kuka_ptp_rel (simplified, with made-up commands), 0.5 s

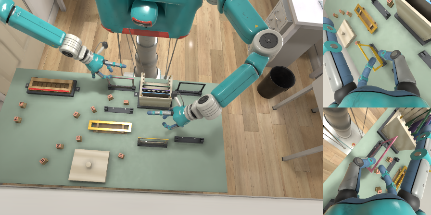R joints 94 68 -120 135 83 -18 77, 302 -149 130, -1 58 -82, 100 1 0, 13, tips 0 -13 123, 96 0 109, 0 13 123, -96 0 109. L joints 80 50 -87 82 128 -48 29, 527 113 164, 1 -63 -78, -100 0 -1, 12, tips 0 13 123, 96 0 108, 0 -13 123, -95 0 110. Torso joints 503. Base. Camera 804 46 957, -39 6 -92, -5 100 8

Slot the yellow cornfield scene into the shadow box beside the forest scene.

R: PTP_REL {A1 -0.09, A2 -0.09, A3 0.03, A4 -0.02, A5 -0.28, A6 0.00, A7 0.26}
R: GRIP(13.2)
L: PTP_REL {A1 -2.32, A2 -9.49, A3 1.40, A4 -20.01, A5 4.22, A6 -6.62, A7 -10.74}
L: GRIP(12.2)
